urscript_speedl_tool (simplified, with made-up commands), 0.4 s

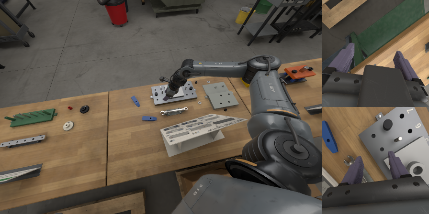R 37 665 434, -34 94 7, 21 0 98, 58. L -458 658 -261, -34 94 6, -81 -32 50, 94. Base. Head -41 63. Camera 778, 0 89 45, 100 0 0

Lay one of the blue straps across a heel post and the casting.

right: speedl(in_tool([0.087, -0.220, 0.069, 0.09, -0.01, -0.21]), a=5)
right: rq_move(99)
left: speedl(in_tool([0.000, 0.000, 0.000, 0.00, 0.00, 0.00]), a=5)
left: rq_move(0)
set_base([0.000, 0.000, 0.000])
set_head([0.00, 0.00])
